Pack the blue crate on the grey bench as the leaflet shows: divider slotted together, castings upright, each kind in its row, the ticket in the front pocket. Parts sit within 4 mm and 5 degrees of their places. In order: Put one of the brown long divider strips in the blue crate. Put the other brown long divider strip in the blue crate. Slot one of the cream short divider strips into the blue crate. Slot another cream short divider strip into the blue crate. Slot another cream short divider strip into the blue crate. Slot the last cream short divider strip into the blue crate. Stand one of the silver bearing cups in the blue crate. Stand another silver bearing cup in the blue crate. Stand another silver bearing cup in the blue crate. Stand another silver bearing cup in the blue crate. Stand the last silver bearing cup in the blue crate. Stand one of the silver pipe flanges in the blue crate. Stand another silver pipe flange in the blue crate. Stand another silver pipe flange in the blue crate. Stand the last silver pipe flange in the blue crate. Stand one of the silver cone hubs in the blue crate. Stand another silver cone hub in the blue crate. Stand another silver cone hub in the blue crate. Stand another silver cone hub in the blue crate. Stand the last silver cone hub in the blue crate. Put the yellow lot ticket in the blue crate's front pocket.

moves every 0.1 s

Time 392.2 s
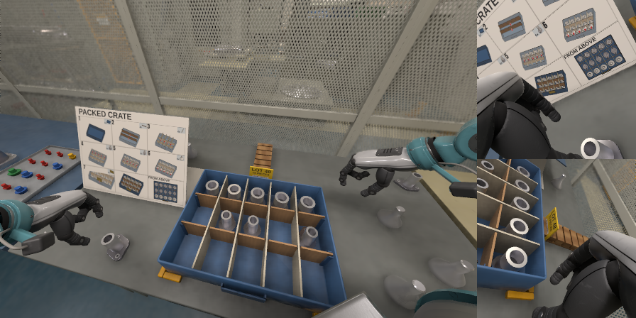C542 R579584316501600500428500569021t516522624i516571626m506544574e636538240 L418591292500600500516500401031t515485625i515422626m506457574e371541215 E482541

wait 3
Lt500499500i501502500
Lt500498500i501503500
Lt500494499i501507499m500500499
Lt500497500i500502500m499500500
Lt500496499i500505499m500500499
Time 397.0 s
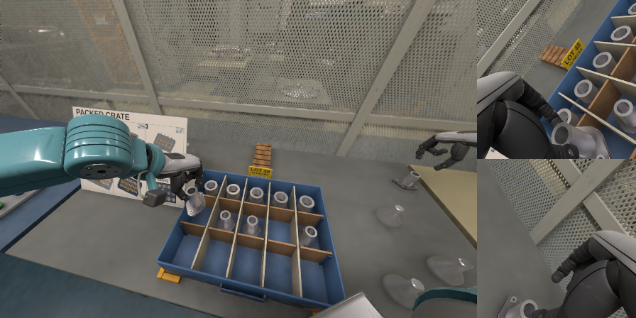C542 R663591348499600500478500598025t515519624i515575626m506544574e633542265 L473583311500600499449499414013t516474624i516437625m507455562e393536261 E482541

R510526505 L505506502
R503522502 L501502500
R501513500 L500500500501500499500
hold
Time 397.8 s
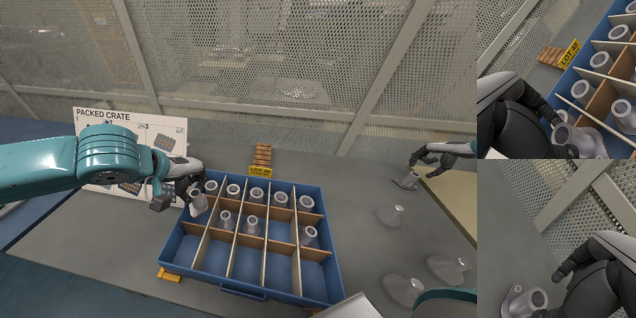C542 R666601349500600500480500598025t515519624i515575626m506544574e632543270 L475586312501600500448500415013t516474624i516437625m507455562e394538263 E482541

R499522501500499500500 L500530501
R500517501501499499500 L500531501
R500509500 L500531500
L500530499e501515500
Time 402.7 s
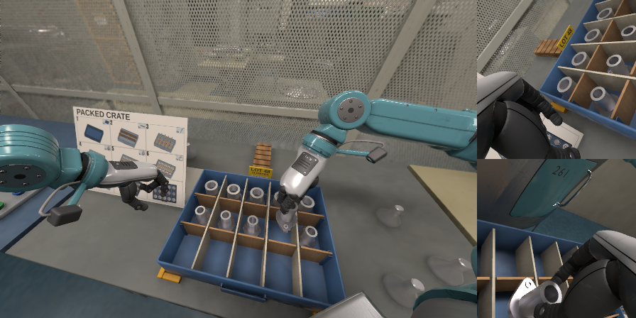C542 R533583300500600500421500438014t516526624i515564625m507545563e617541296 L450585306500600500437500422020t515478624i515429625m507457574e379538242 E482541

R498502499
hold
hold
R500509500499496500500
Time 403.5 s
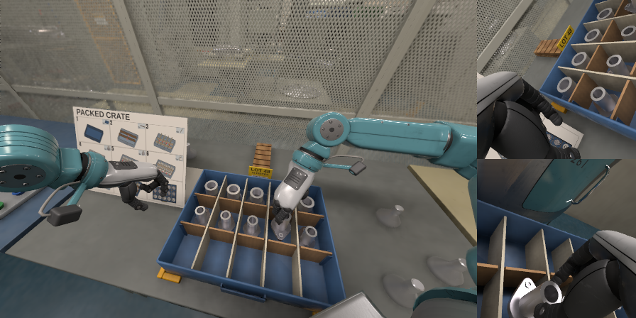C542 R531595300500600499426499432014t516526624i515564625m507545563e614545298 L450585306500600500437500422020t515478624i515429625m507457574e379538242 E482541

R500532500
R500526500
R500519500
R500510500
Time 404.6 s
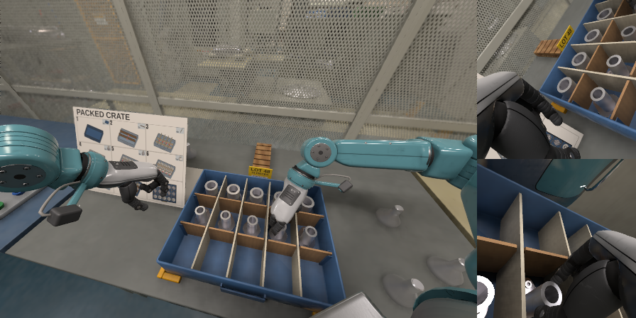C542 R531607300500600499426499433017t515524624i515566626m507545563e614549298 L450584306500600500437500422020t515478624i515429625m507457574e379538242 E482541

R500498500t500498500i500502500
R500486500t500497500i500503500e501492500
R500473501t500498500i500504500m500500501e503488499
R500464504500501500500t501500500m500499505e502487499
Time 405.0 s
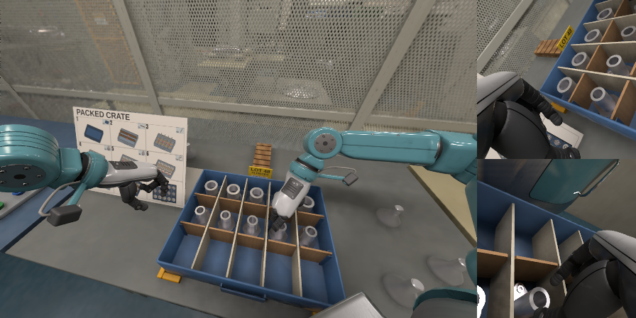C542 R531599300500600500426500433021t514521624i515570626m507545563e614546298 L450585306500600500437500422020t515478624i515429625m507457574e379538242 E482541

R499461510500504500500i500502500m500498507
R497470526500510500500m499498508
R496483541500515500500m499500506
R495494552500519500500m500499503
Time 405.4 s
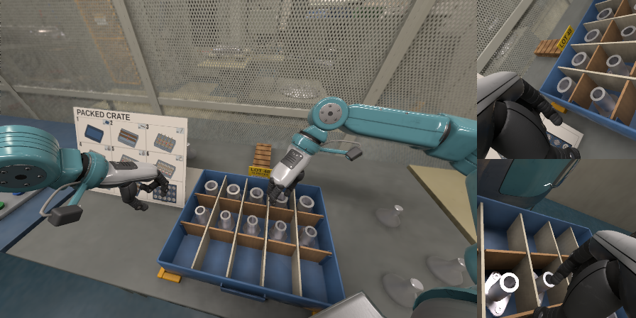C542 R530588313500600500416499446020t515522624i515572626m506543572e613543299 L450585306500600500437500422020t515478624i515429625m507457574e379538242 E482541

R494498557500521500500m500500502
R494500559500522500500m500500502e487497512
R493501559501523500500e485496513
R493500559501523500500e484497513
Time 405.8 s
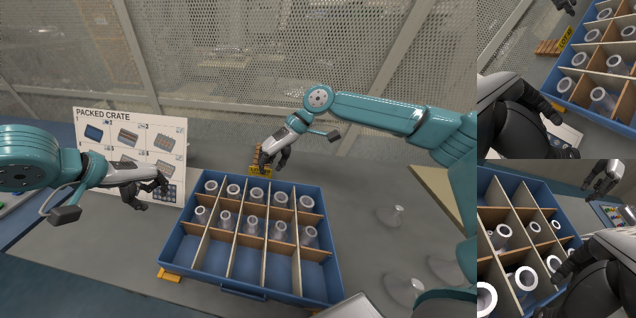C542 R528588335499600499404499473020t515522624i515572626m506543574e608542304 L450584306500600500437500422020t515478624i515429625m507457574e379538242 E482541

R494500559501522500500
R494501559501522499500
R494501559501523499500
R494501559501523500500
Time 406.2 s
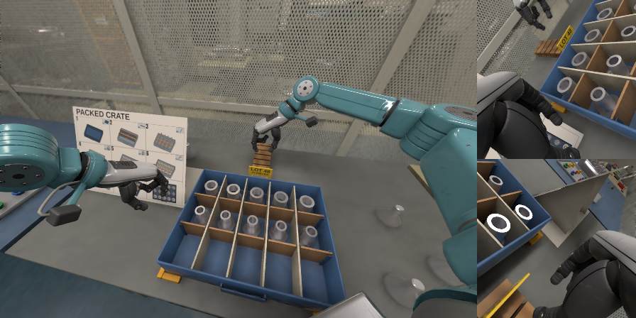C542 R525588364500600499400500510020t515522624i515572626m506543574e598542311 L450584306500600500437500422020t515478624i515429625m507457574e379538242 E482541

R494501559501522500500e467496516
R494501556501521499500
R494500552502520499500
R495506539502515499500
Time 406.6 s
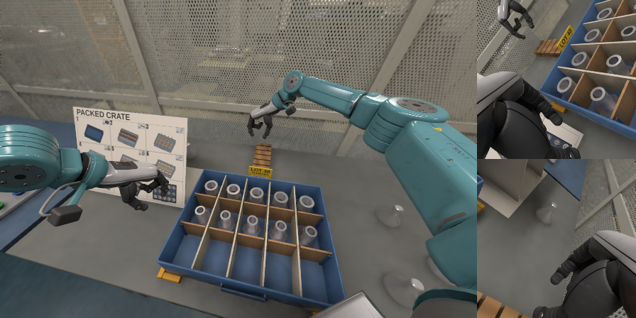C542 R523588387500600499408500539020t515522624i515572626m506543574e582541318 L450585306500600500437500422020t515478624i515429625m507457574e379538242 E482541

R497510526502510500500
R499507513501505500500
hold
hold
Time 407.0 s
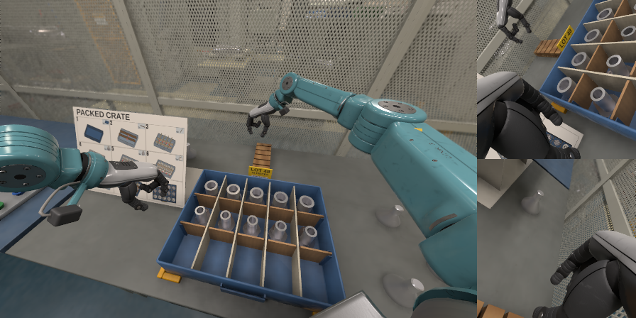C542 R522590392500600499410500544020t515522624i515572626m506543574e575542320 L450585306500600500437500422020t515478624i515429625m507457574e379538242 E482541

R500501500
hold
hold
B502503504
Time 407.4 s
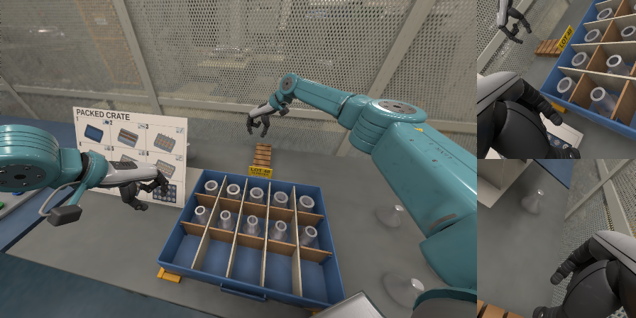C542 R522591392500600500410500544020t515522624i515572626m506543574e576542319 L450585306500600500437500422020t515478624i515429625m507457574e379538242 E482541

B508512518
B517523535
B523533550
B526539557
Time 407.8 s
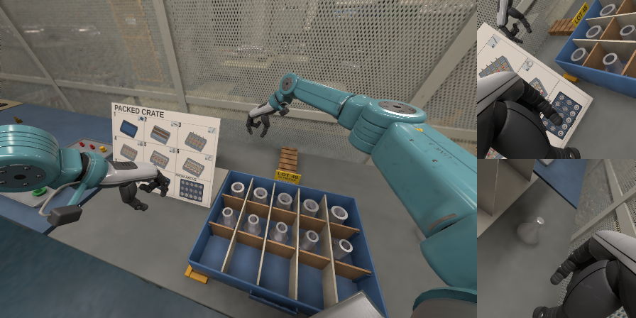C542 R522591391499600500410500544020t515522624i515572626m506543574e575542319 L450585306500600500437499422020t515478624i515429625m507457574e378538242 E482541

B526539557
B523533550
B517524537
B509512519
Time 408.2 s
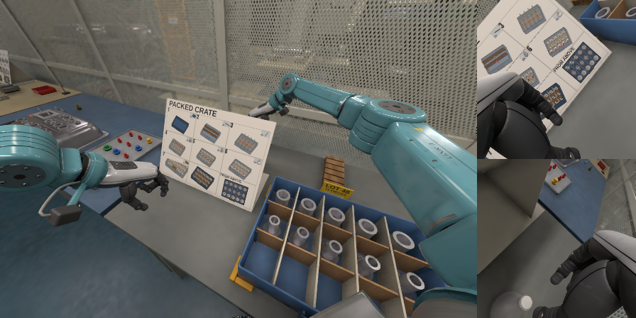C542 R522591391500600500410500544020t515522624i515572626m506543574e578542318 L451585306500600500437500422020t515478624i515429625m507457574e381538242 E482541

hold
hold
R502500500
hold
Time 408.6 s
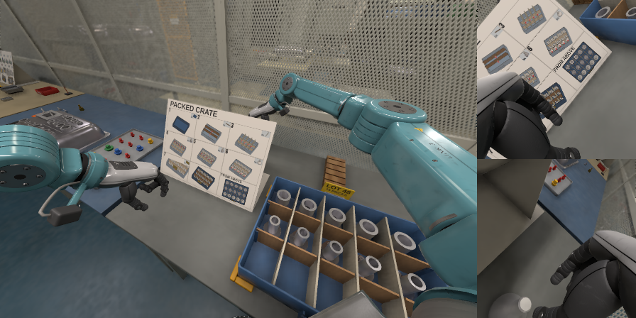C542 R522591392500600500410500544020t515522624i515572626m506543574e575542320 L450584306500600500437500422020t515478624i515429625m507457574e378538242 E482541

hold
hold
R501502500i500499500
R500512500
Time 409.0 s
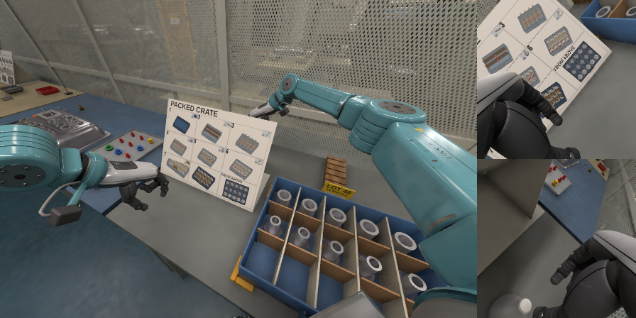C542 R522591392500600500410500544020t515522624i515571626m506543574e576543320 L450585306500600500437500422020t515478624i515429625m507457574e379538242 E482541

R499524500
R499531501
R499532501
R500527501
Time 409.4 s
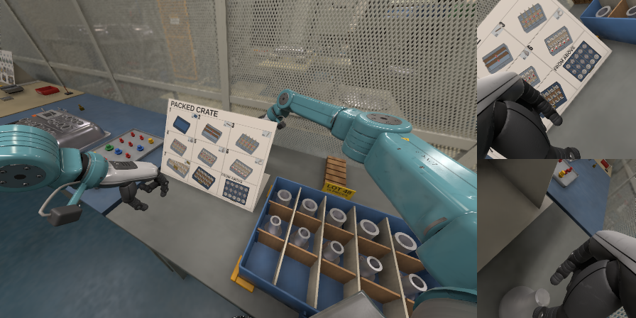C542 R522604392500600500410500544020t515522624i515571626m506543574e574549319 L450585306500600500437500422020t515478624i515429625m507457574e379538242 E482541

R499519500
R500510500
hold
hold
R500500500
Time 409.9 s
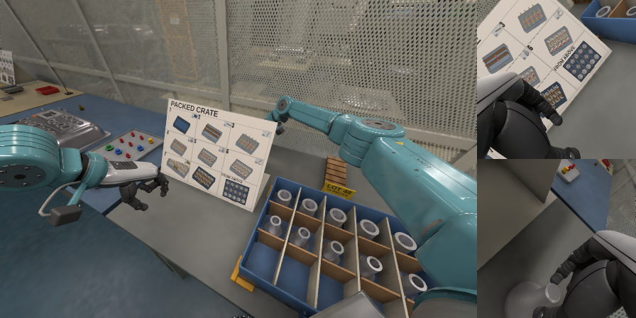C542 R522608392500600500410500544020t515522624i515571626m506543574e573552319 L450585306500600500437500422020t515478624i515429625m507457574e379538242 E482541

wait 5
Rt500504501i500494500
hold
Rt500504500i500494500
Rt499506500i500494500
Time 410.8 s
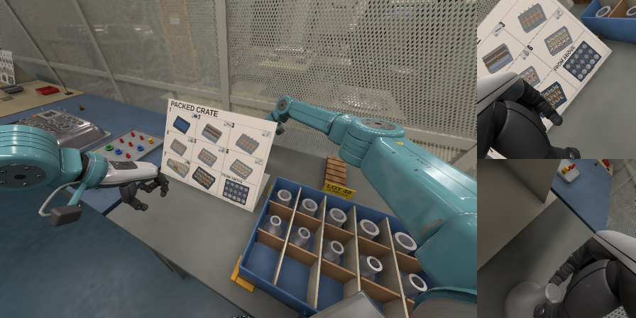C542 R522608392500600500410500544013t515526625i515565626m506543574e573552319 L450585306500600500437500422020t515478624i515429625m507457574e379538242 E482541

Rt500506500i501494500
Rt500505500i500498500
R501500500t500502499i500495499
Rt501507498i501490497m500500498
Rt501512496i502485495m500500497
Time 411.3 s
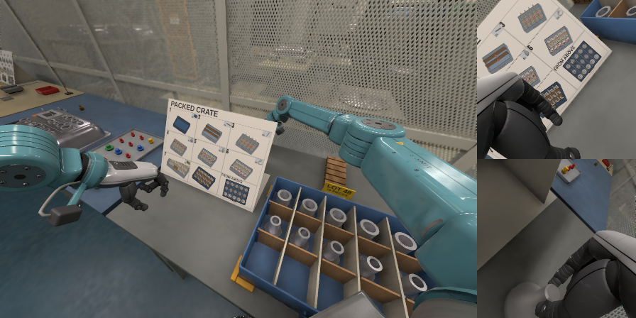C542 R522608392500600500410500544009t515529625i515562626m506543574e573552319 L450585306500600500437500422020t515478624i515429625m507457574e379538242 E482541

Rt501514496i502485495m500500497
R500492500m500500497 L494500504
R500477500m500500497 L484500512
R499460500500501500500m500500497 L473500521
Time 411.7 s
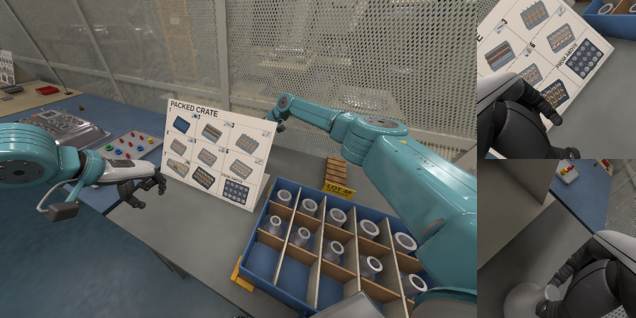C542 R522604392500600500410500544008t515529624i515561626m506544570e574550319 L447585308500600500437500422020t515478624i515429625m507457574e378539241 E482541

R499449500m500500497e504472500 L465500527
R497449502500504500500e501471500 L461500530
R494458506500510500500m500500497e497476500 L460500531
R491473510500516500500 L464500529
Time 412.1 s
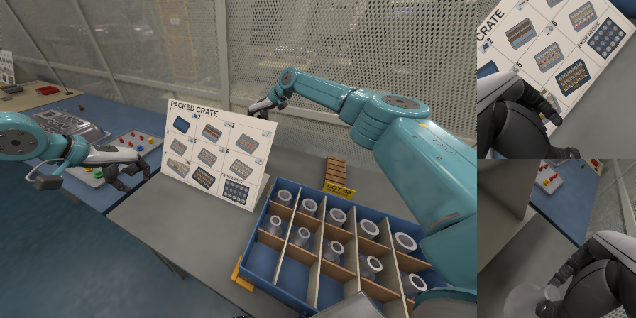C542 R521584393500600500414500551008t515529624i515561626m506544567e575539320 L431584321500600499437500422020t515478624i515429625m507457574e379540242 E482541

R489487514500521499500i502487496m500500497 L470499524
R489496513500521499500 L480500515
R491499511501518500500 L491500506
R494499507501511500500m500501498
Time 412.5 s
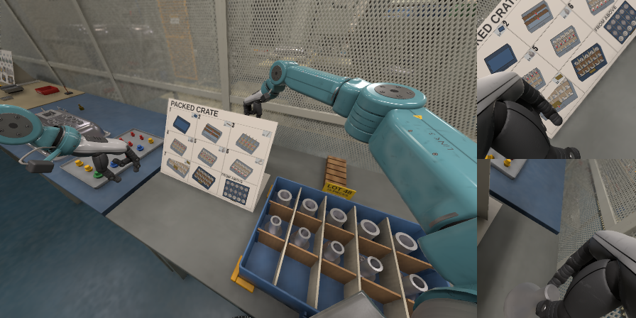C542 R516581398501600500433501574008t515530624i515562626m506544564e570535320 L422584328500600499437500422020t515478624i515429625m507457574e380541244 E482541

R497499503501505500500
hold
R500500500500500500500
hold
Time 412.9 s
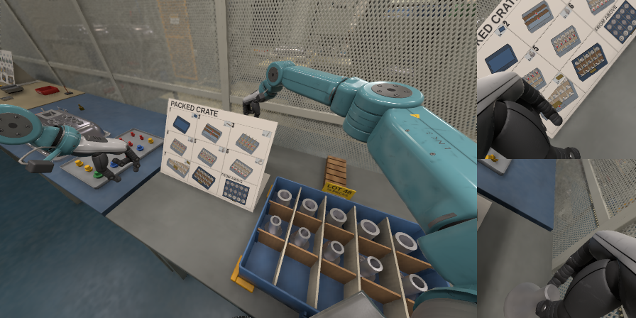C542 R516581399501600500436500577009t515530624i515562626m507545563e569535320 L422584328500600500437500422020t515478624i515429625m507457574e380541244 E482541

hold
hold
hold
hold
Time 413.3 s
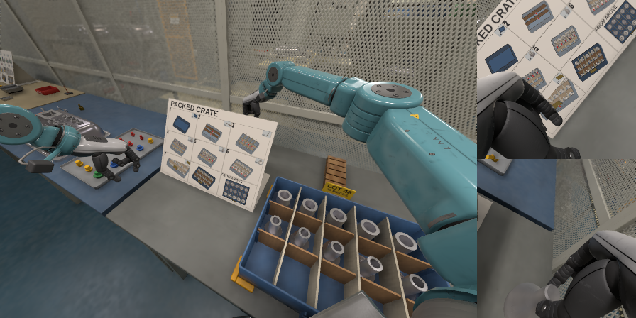C542 R516581399501600500436500577009t515530624i515562626m507545562e569535320 L422584328500600500437500422020t515478624i515429625m507457574e380541244 E482541

hold
B497499498
B489496494
B478492488
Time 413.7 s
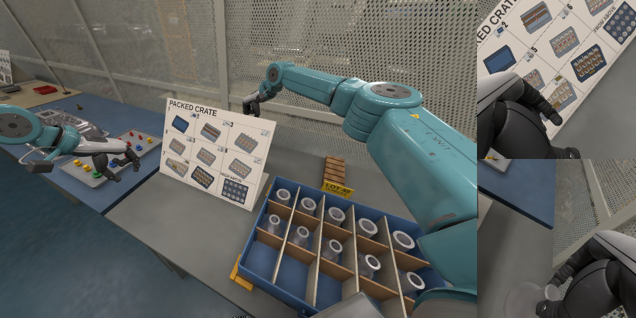C542 R516581399501600500436501577009t515530624i515562626m507545562e569535320 L422585328500600499437500422020t515478624i515429625m507457574e381541244 E482541

B467489482
B457486476
L501499498 B450483472
B444482470
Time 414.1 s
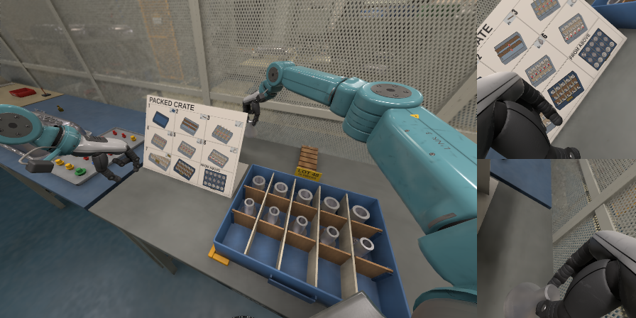C542 R516581399501600500436500577009t515530624i515562626m507545562e569535320 L422584328500600499437500422020t515478624i515429625m507457574e380541244 E482541

R501498499 B441481468
B440481467
B442481468
B446483470
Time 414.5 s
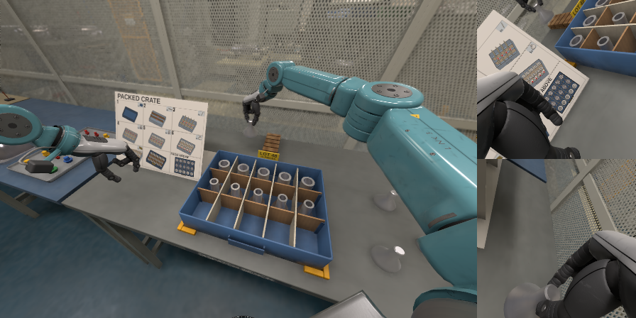C542 R516581399500600500436500577009t515530624i515562626m507545562e569535320 L422584328500600500437499422020t515478624i515429625m507457574e380541244 E482541

B452485473
B460487477
B470490483
B480493489
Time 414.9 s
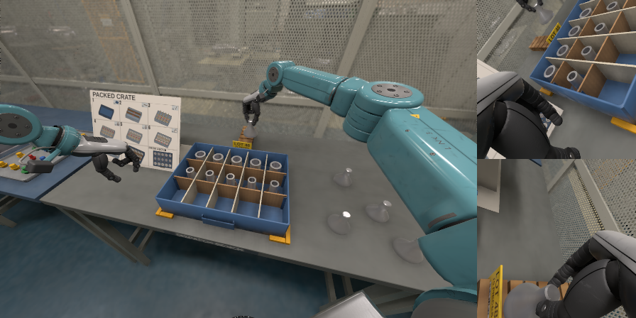C542 R516581399500600500436500577009t515530624i515562626m507545562e570535319 L422584328500600500437500422020t515478624i515429625m507457574e380541244 E482541

B491497495
hold
hold
R490500490 L495501515 B499500500
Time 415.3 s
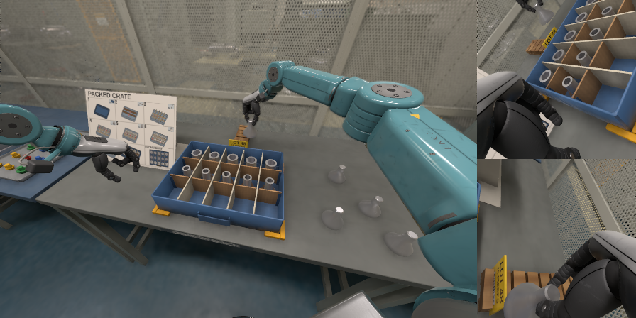C542 R516581399501600500436500577009t515530624i515562626m507545562e569535320 L422584328500600500437500422020t515478624i515429625m507457574e380541244 E482541

R480499478 L491500528
R471498469 L490500532
R464499465 L490501530
R459500461e497489499 L494501519
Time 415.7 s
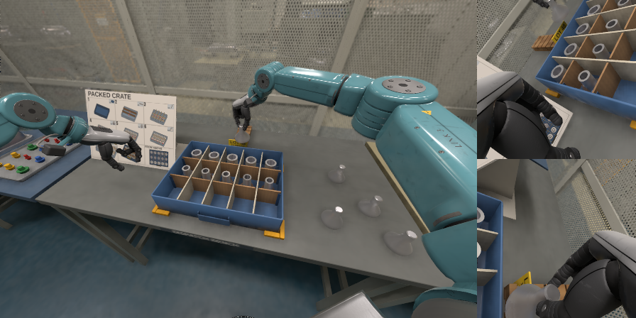C542 R504581387501600501436500577009t515530624i515562626m507545562e572532319 L418584340500600499437499422020t515478624i515429625m507457574e387542254 E482541

R458499458e492487499 L498500506501500500500
R458499457e488488499
R458499458e483491500
R458500459e478491500
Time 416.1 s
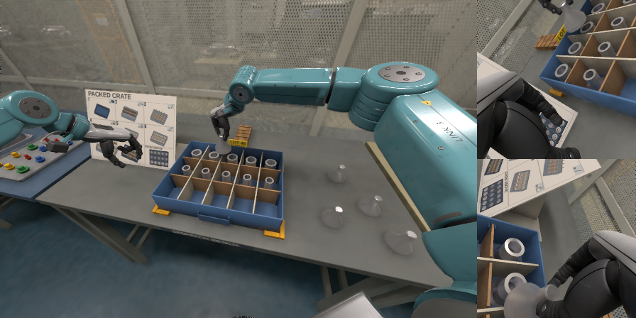C542 R485581369501600501436500577009t515530624i515562626m507545562e567527319 L417584342500600500437500422020t515478624i515429625m507457574e387542256 E482541

R459500459499499500500e476491499
R458499458e473492498
R458499458e469493497
R458499459e467493495
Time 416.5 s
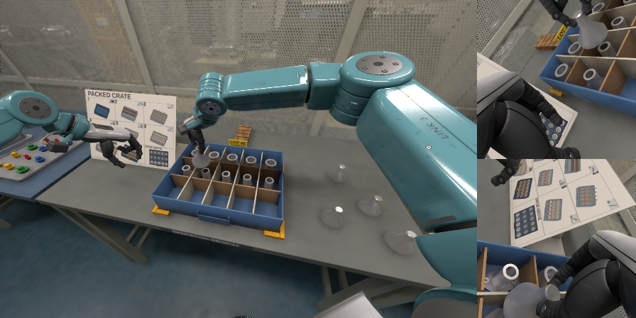C542 R467581351501600500435500576009t515530624i515562626m507545562e555524318 L417584342500600500437500422020t515478624i515429625m507457574e387542255 E482541

R459500459e464493493
R462499463
R468500469
R479505479
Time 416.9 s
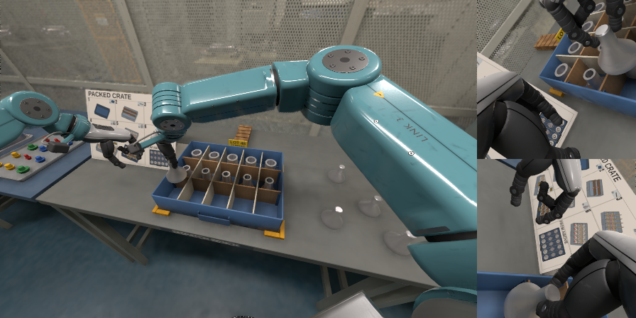C542 R453581337501600500435500576009t515530624i515562626m507545562e540522315 L417585342500600500437500422020t515478624i515429625m507457574e388543256 E482541

R490510489
R497507496500500501500
hold
R500500500
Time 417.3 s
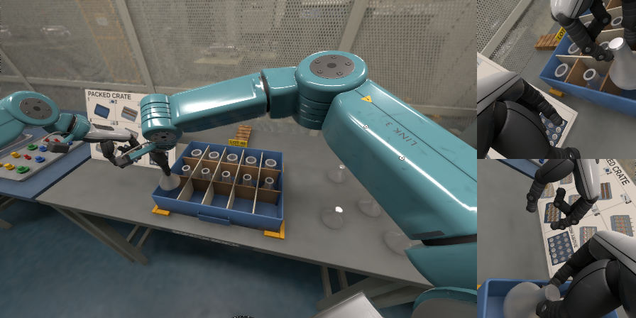C542 R448584332500600500435500576009t515530624i515562626m507545562e537524315 L417585342500600500437500422020t515478624i515429625m507457574e387543255 E482541

hold
Rt503513496
hold
hold
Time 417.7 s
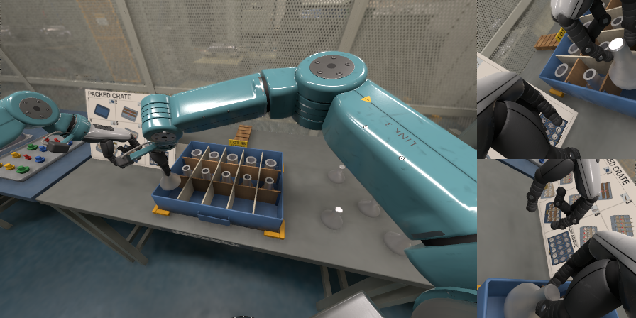C542 R448584332500600500435500576008t516530624i515562626m507545562e537524315 L417585342500600500437500422020t515478624i515429625m507457574e387543255 E482541

L500500501
hold
L500500500
hold
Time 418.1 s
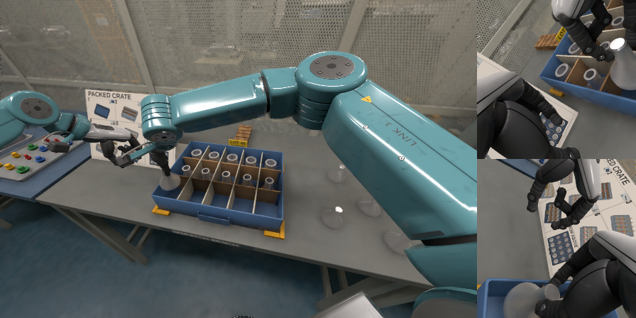C542 R448584332500600500435500576008t516530624i515562626m507545562e537524315 L417585343500600500437500422020t515478624i515429625m507457574e388543256 E482541

hold
R501515501
R501531502e497516503
R501540501t500513496e495520503
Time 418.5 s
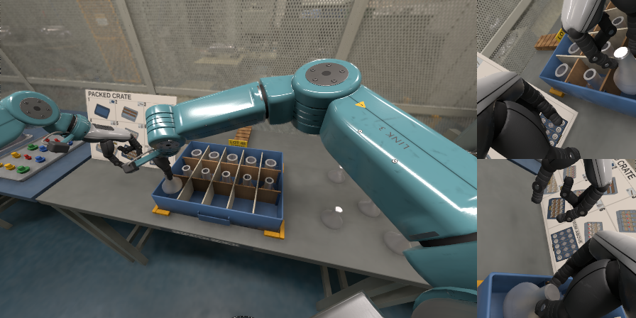C542 R448591333500600500435500576008t516530624i515562626m507545562e536527316 L417585342500600500437500422020t515478624i515429625m507457574e387543256 E482541

R500540500e495520502
R500534500e495518501
R500525500500500500500e495513500
R500514500
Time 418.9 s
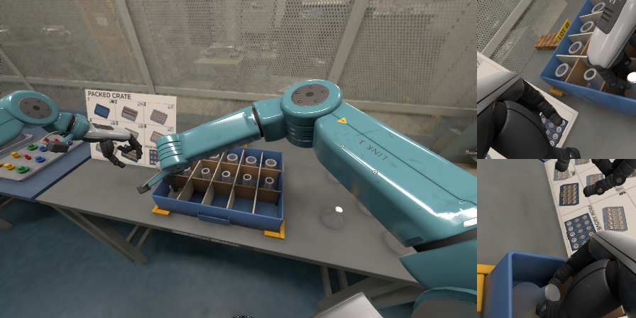C542 R449606333500600500435500576008t515530624i515562626m507545562e534535316 L417584342500600500437500422020t515478624i515429625m507457574e387542256 E482541

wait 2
Rt501510498i502490497
Rt500503499i500497499
Rt500499500i500501500
Rt500499500i500501500
Rt500498500i500502500
R500497500t500498500i500502500
